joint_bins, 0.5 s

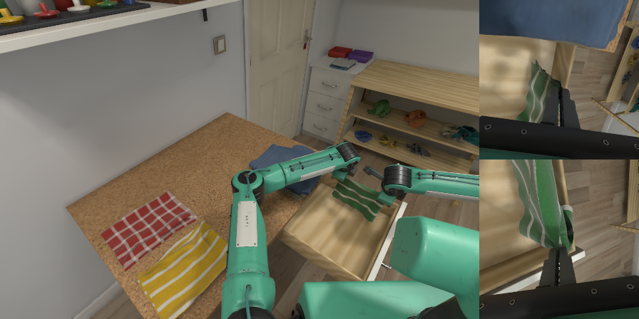R joints 97 51 -102 119 64 -93 21, 570 -289 820, 35 -33 -88, 66 -59 48, 3. L joints 86 2 -87 74 68 -69 125, 688 -157 828, 38 -28 -88, 67 -57 47, 4. Torso joints 470. Base. Camera -14 248 1555, 75 3 -66, 0 -100 -4

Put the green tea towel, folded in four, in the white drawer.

120 117 123 135 122 118 148 10 122 142 121 151 119 135 140 0 129 128 128 128
